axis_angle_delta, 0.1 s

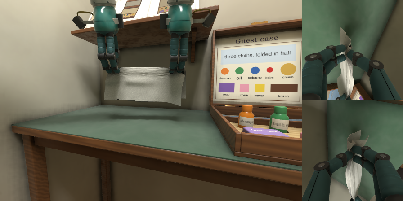R 553 -71 167, 43 -3 -90, -90 3 -43, 0, tips 0 -8 143, 12 6 144, -12 7 145. L 571 111 175, 42 -2 -91, 90 -3 42, 0, tips 0 -4 143, 12 -22 145, -12 -21 146. Base. Head 0 7. Camera 182 0 116, 99 0 -12, 0 -100 0

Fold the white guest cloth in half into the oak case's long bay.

right position: -0.1 0.0 0.0; thumb: 0.0 1.1 -0.5; index: 0.0 -0.8 -0.4; middle: 0.0 -0.8 -0.4
left position: 0.0 0.0 0.0; rotation: 0.46 -0.81 0.36 0.1; gripper: 0.0; thumb: 0.0 -1.4 -0.9; index: 0.0 1.0 -0.3; middle: 0.0 1.3 -0.5
base: -0.1 -0.6 -6.3
head: -0.1 0.1
